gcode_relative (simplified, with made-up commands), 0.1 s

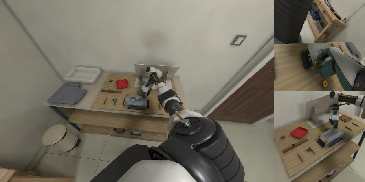R 435 -474 80, -1 0 -100, 4 100 0, 15, tips 15 32 124, 24 63 125, 6 61 125, -10 43 56, -22 41 51. Base. Head -39 45. Camera 59 -57 718, 54 -44 -72, -63 -78 0

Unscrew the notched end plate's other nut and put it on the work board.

G91 G1 X0.5 Y0.2 Z0.2 A0.0 B-0.2 C-1.4 S1.8
M100 (thumb) -0.7 -9.0 3.0
M100 (index) 0.9 5.5 1.5
M100 (middle) 0.3 4.5 1.5
